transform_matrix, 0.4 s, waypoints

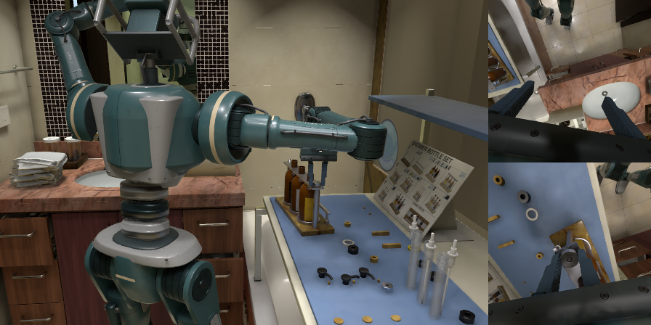R 392 -346 1042, 0 0 -100, -39 92 0, 28. L 347 231 1414, 0 0 -100, 0 100 0, 110. Base. Camera -816 -667 1462, 87 41 -28, 43 -90 0
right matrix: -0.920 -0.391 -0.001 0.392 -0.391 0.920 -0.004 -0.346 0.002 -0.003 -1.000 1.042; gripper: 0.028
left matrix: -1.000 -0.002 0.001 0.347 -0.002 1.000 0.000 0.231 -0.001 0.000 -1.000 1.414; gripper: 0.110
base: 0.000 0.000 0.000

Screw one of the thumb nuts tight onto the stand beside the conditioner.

right matrix: -0.993 -0.122 -0.002 0.392 -0.122 0.993 -0.004 -0.346 0.002 -0.003 -1.000 1.040; gripper: 0.019
left matrix: -1.000 -0.001 0.001 0.346 -0.001 1.000 0.000 0.231 -0.001 0.000 -1.000 1.414
